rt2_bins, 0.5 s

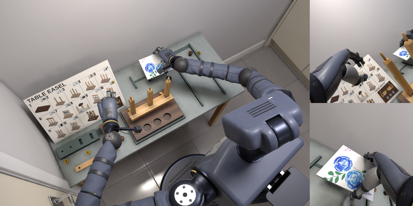R 653 -218 106, 22 6 -97, 94 -28 20, 96, tips 15 -19 119, 21 113 121, 4 111 123, -12 111 120, -28 106 101. L 562 151 309, 50 -31 -81, -69 42 -59, 30, tips 15 -24 124, 24 -70 125, 7 -69 126, -10 -40 66, -21 -39 60. Base. Camera 105 339 1405, 28 -27 -92, -67 -74 1

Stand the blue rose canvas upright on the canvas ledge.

0 61 81 164 122 74 120 0 128 128 128 128 128 128 128 128 128 128 128 128 128 128 128 81 59 151 143 155 167 175 128 128 128 128 128 128 128 128 128 128 128 128 128 128 128 128 128 128
